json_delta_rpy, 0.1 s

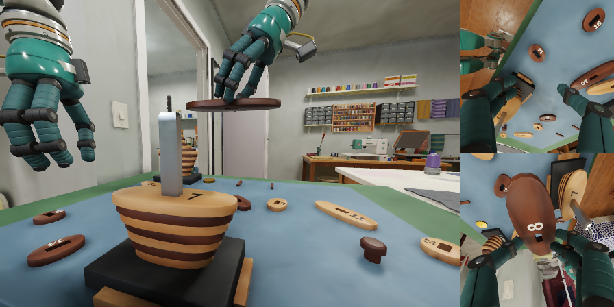R 485 -3 1114, 9 53 -84, -95 31 9, 47, tips 0 -32 145, 12 36 146, -12 28 146. L 422 234 1016, 2 -16 -99, 94 33 -3, 65, tips 0 42 146, 12 -40 146, -12 -40 147. Base. Head 0 5. Camera 195 0 1037, 100 0 -9, 0 -100 0

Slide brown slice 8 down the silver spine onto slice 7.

{"right": {"position": {"x": -21.7, "y": 15.2, "z": 7.1}, "rotation": {"roll": 0.0, "pitch": 0.0, "yaw": -1.1}, "grip": 0.25}, "left": {"grip": 0.52}}
